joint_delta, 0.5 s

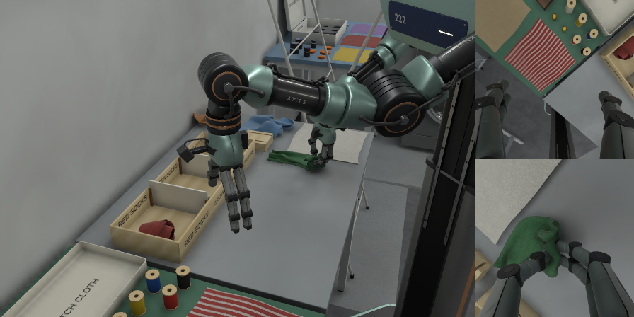R joints -50 18 113 -2 -64 -81, 128 -362 51, 2 -23 -97, -10 97 -23, 2, tips 0 -10 144, 12 9 146, -12 9 146. L joints 45 -17 64 -13 -109 98, 613 96 312, 0 0 -100, 0 -100 0, 126, tips 0 75 145, 12 -74 147, -12 -74 147. Torso joints 940. Base. Camera 850 755 800, -32 -81 -50, -93 38 -1

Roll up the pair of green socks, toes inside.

R471723487830589433498t500506498i500495498m500496499 B500500500
